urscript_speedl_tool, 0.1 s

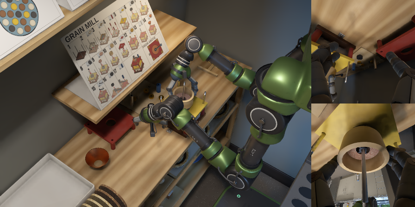R 138 1268 1147, 14 94 -32, 92 0 40, 87, tips 0 -53 145, 12 52 147, -12 52 147. L -5 1285 998, -2 92 39, -100 -2 -1, 97, tips 0 57 145, 12 -57 147, -12 -56 146. Base. Camera 1427, 1 76 65, 100 -1 0

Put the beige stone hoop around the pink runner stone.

speedl(in_tool([0.024, -0.001, 0.062, 0.00, 0.00, 0.00]), a=5) # right
rq_move(108) # right
set_thumb([0.000, 0.000, 0.000]) # right
set_index([0.000, 0.000, 0.000]) # right
set_middle([0.000, 0.000, 0.000]) # right
speedl(in_tool([0.000, 0.000, 0.000, 0.00, 0.00, 0.00]), a=5) # left
rq_move(58) # left
set_thumb([0.000, 0.000, 0.000]) # left
set_index([0.000, 0.000, 0.000]) # left
set_middle([0.000, 0.000, 0.000]) # left
set_base([0.000, 0.000, 0.00])
